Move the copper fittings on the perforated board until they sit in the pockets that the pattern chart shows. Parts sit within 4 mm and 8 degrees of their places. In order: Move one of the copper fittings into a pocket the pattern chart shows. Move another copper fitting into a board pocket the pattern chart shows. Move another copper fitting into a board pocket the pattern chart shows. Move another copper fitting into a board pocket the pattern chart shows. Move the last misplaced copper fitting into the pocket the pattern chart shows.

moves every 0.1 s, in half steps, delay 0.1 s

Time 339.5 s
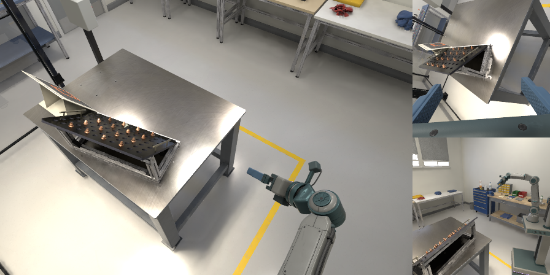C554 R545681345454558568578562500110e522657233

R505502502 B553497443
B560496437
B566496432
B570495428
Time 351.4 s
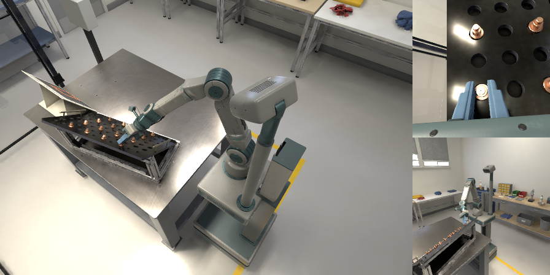C554 R395749425425561475531567568015e510661428

R500496503
R504488511
R507478520
R508470529
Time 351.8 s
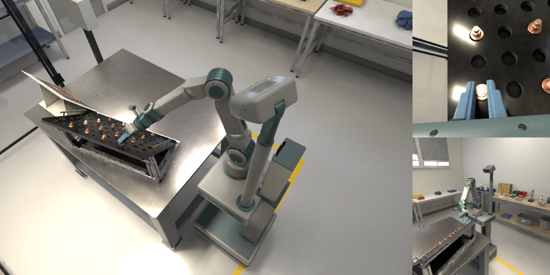C554 R395747426425561475531567568015e510661428

R497478540
R475494556500498497500
R450516573498496496500
R435532583496492492500
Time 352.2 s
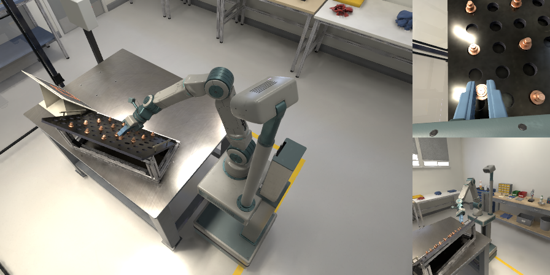C554 R393744435426562474531566568015e511661430

R426542585496492492500
R426544585496492492500
R428544579498492493500
R432542574498492493500
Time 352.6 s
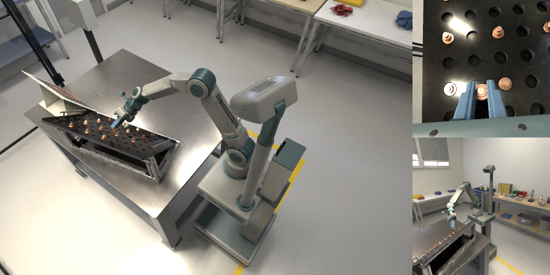C554 R379753452431565468531566568015e494671441

R443540549496494495500
R460540520
R477530498
R490518490500500500500
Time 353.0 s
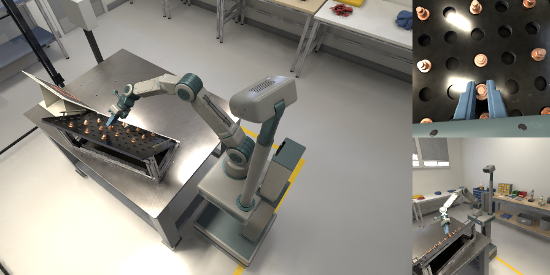C554 R369761460435567464531567568015e481684448

hold
R500502497
hold
hold
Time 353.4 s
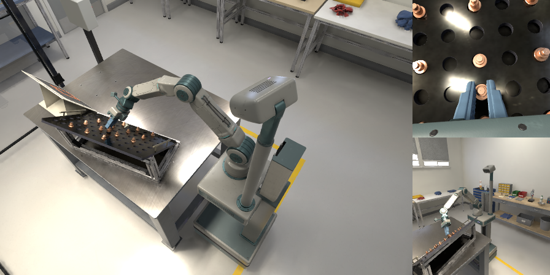C554 R368763459435567464531566568015e479685449

hold
R500504497
R499508494
R498510493
R496508495502502501500
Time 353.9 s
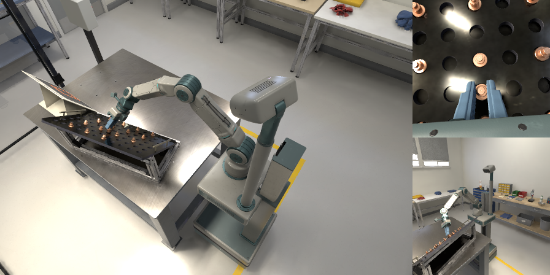C554 R368764458435567464531566568015e479685448

R496506495504506508500
R498504493505512514500
R501502496506514515500
R502502497506512512500
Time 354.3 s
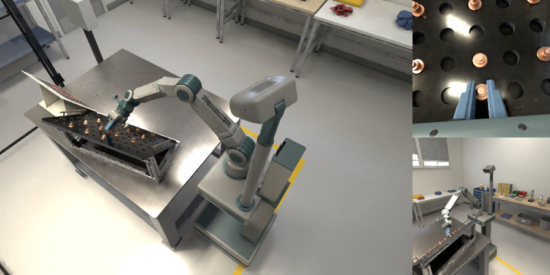C554 R367765457431565468531566568015e480684449

R502504497504508508500
hold
hold
R500500500500500500500
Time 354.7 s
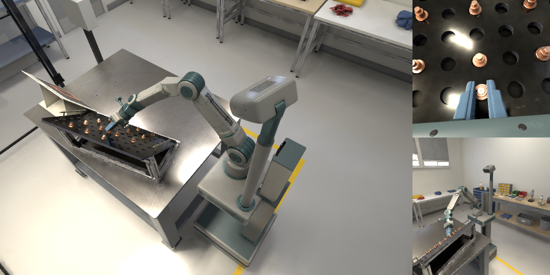C554 R367766457425561475531566568015e483683450

hold
hold
R500500500500500500519
hold
hold
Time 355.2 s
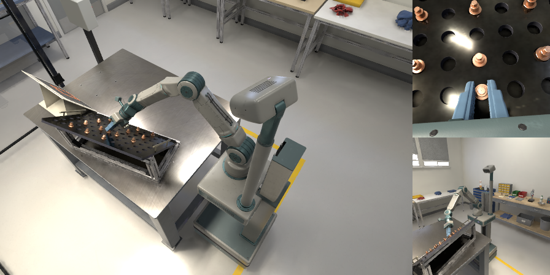C554 R367766457425561475531566568032e483683450

hold
R502498501
R504490508
R505476516
R500460517502500504500
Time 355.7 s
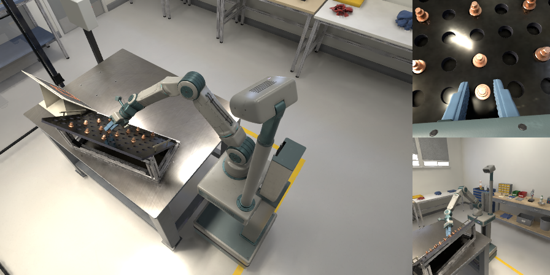C554 R368765458425561475531566568034e483682450

R488450509504498508500
R466444489505496514500
R446442469505494516500
R435442456507494518500
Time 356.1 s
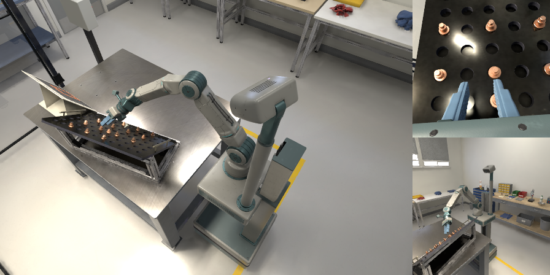C554 R364754458421557475525566570034e485681449

R437442455507494518500
R449458459505496516500
R461478465502498511500
R477496480501500506500
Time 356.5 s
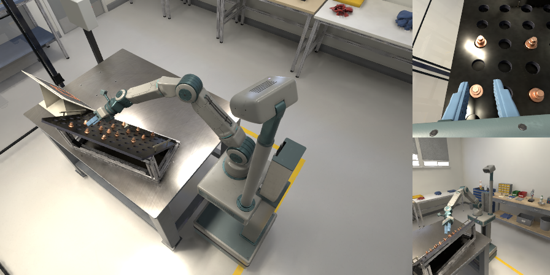C554 R352745450417549474516565574034e481683446

R488500489
hold
hold
hold
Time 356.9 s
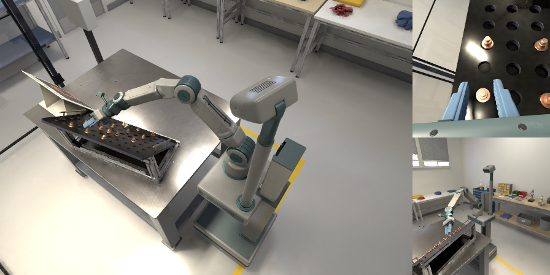C554 R349745448416548475515566574034e479684446

R499510492
R495518486
R495520484
R496514489500498500500
R498506493
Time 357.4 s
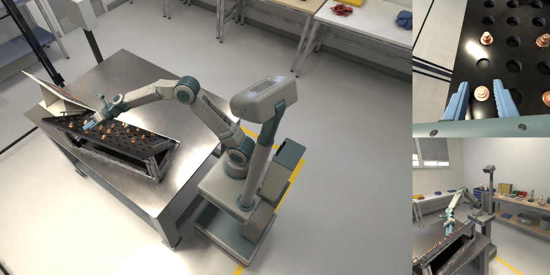C554 R349748445416548475515566574034e478685446

hold
hold
hold
R502500501500500500466
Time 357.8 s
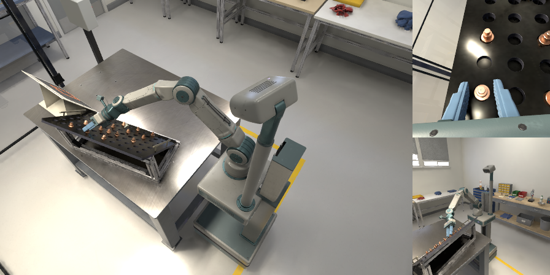C554 R348749445416548474514566574034e478686446

hold
hold
R500500500
R502496504
R504488511
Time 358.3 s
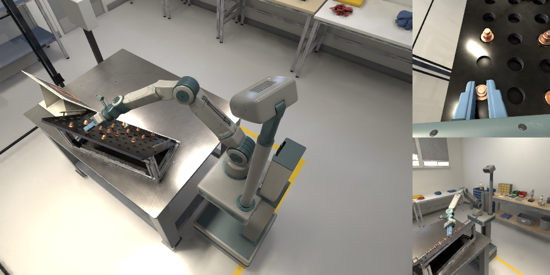C554 R348749445416548474514566574015e478686446

R507478520
R511470528
R506480542500502500500
R495502559500504500500
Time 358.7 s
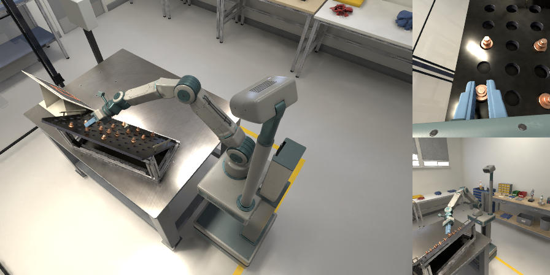C554 R350744449416548474514566574015e479684446

R484524571499506502500
R479540574500510503500
R477544570499510504500
R477546568499512504500
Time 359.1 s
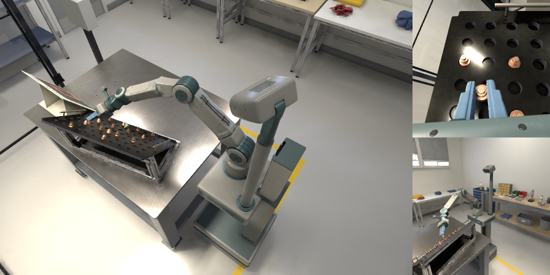C554 R347750462414547478517566573015e477689451

R474548571500512503500
R475546569500512503500
R477548568500510503500
R477550568501510506500
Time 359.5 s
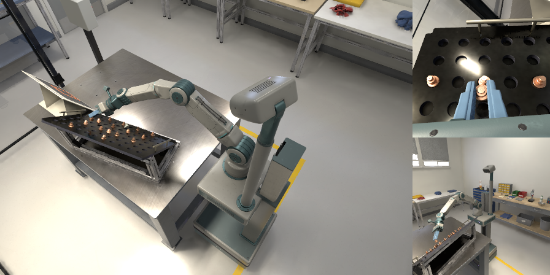C554 R342759476412545485522566572015e472699457

R477550550502510504500
R480546520500508503500
R485534496
R492520491
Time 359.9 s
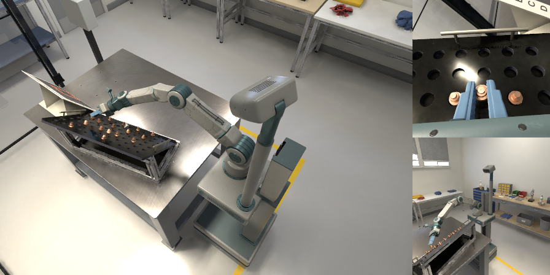C554 R338769484411544490524566571015e468709462

R498508496
hold
hold
hold
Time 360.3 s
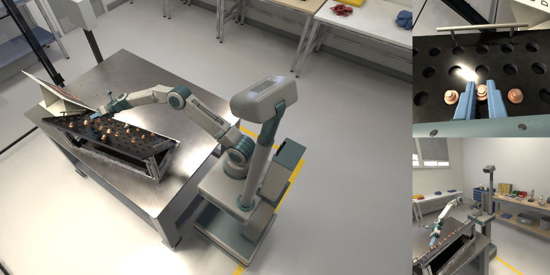C554 R338771483410543490524566571015e467711462

R498502496
R497506490
R498510489502502501500
R500508493501500498500
R499508494498494493500
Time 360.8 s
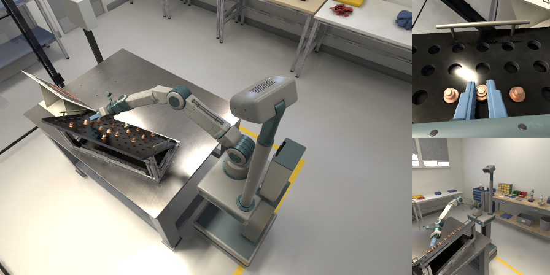C554 R337772482410543491525566571015e467712462

R495508494495488486500
R494506495495486486500
R497502498495488486500
R498502499497492490500
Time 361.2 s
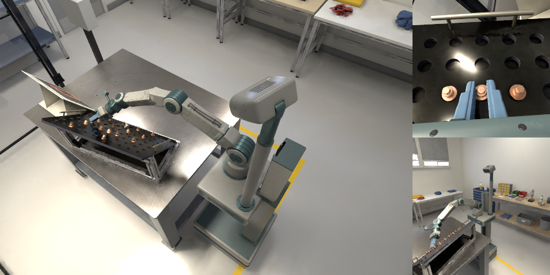C554 R336774481415550483524566571015e463714458

R498502499499496494500
hold
hold
R500502500500500500519
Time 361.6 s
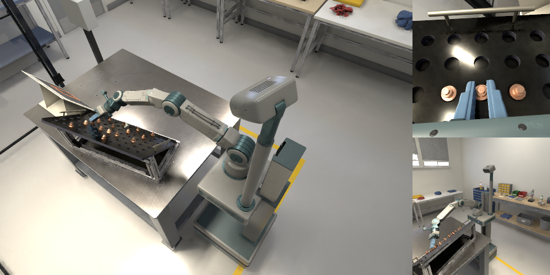C554 R336774481417553480525566571015e461717457

hold
hold
hold
R502496501
R504488508
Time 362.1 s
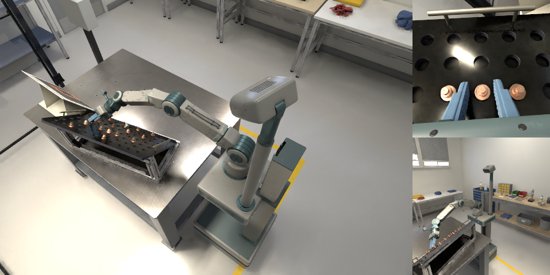C554 R336774480417553480525566571034e461717457

R508476516
R506460515500498503500
R500446500500496503500
R489438472502494504500
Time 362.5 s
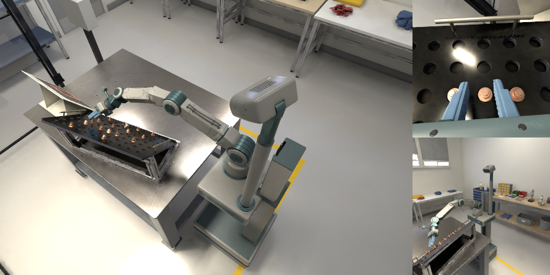C554 R337769483417552479523566571034e462715457

R478436446504492508500
R473436432504490511500
R472436431503488510500
R472436431503488510500
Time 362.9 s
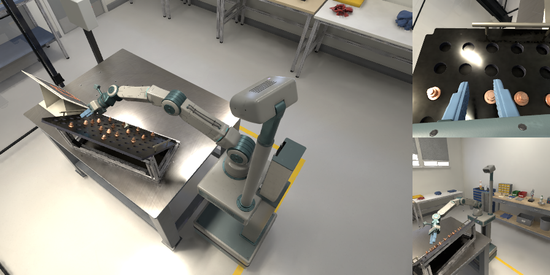C554 R333756472416548476516565574034e462711453

R473438432503490510500
R476454442504492508500
R481474456504494505500
R488496473
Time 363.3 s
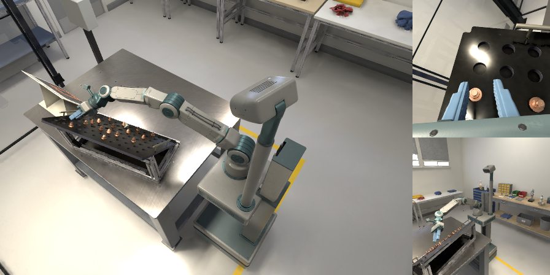C554 R328745460415544471507564577034e460710448

R495502486
R499502494
hold
hold
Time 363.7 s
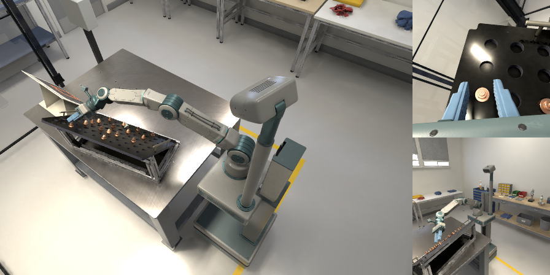C554 R326745457415544471506564577034e459710446

hold
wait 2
R498508493
R495516486
R495518484
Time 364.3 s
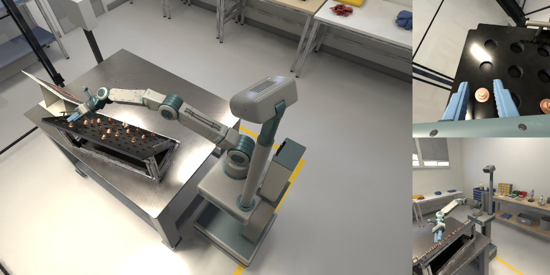C554 R326746457415544471506564577034e459711446

R496514489
hold
R500504497
hold
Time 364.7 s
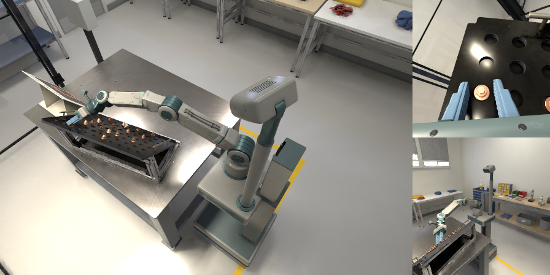C554 R325749455415544471506564577034e458711445

R498500499500500500466
R500500500
hold
hold
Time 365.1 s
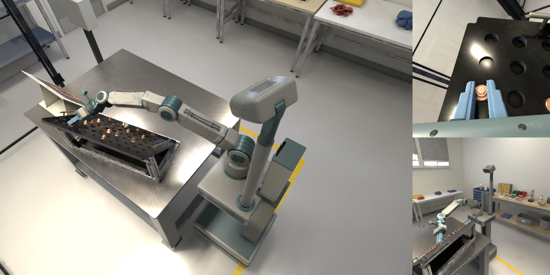C554 R325749454415544471506564577015e458712445

R502496504
R504488511
R510478520
R514470528
